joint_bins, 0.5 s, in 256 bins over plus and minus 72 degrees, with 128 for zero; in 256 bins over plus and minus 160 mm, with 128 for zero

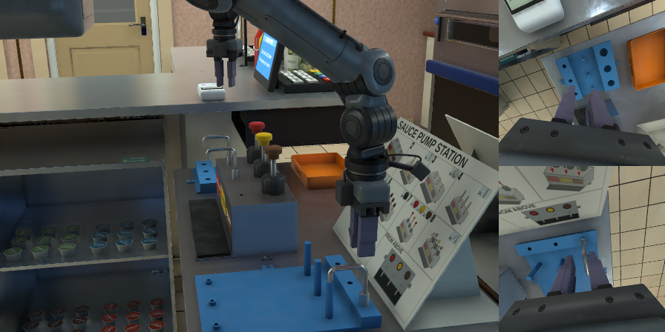R joints 85 43 -125 64 -53 12 -63, 541 -435 131, 0 0 -100, -1 -100 0, 26. L joints 112 65 -129 112 -70 2 14, 416 384 275, 0 0 -100, 86 -51 0, 26. Torso joints 579. Base. Camera 217 -1286 561, 15 94 -31, 99 -16 -2

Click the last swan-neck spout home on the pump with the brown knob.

124 127 131 124 127 128 125 69 128 128 128 128 128 128 128 69 128 128 128 128
